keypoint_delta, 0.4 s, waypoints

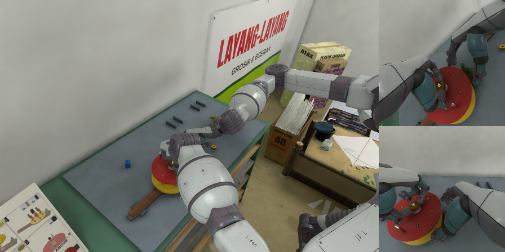R 38 762 738, -35 83 -44, -73 6 69, 100, tips 22 -2 153, 33 118 155, 9 118 154. L -21 748 666, 0 100 0, 53 0 -85, 13, tips 22 -35 134, 29 -80 135, 9 -56 86. Base. Camera 1677, 4 63 78, 100 -7 0

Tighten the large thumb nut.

R500500500503500497496501503t500500500i500500500m500500500 L500500500493501510506501489t493489498i506511497m500500499 B500500500
